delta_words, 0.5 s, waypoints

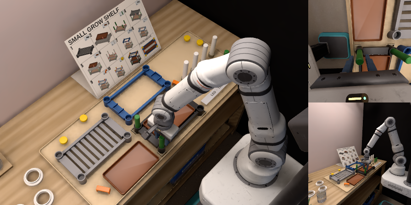R 36 1185 618, 0 100 0, -77 0 64, 36. Base. Camera 1286, 0 83 55, 100 0 0

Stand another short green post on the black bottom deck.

R right 2 up 36 away 2 tipaway 0
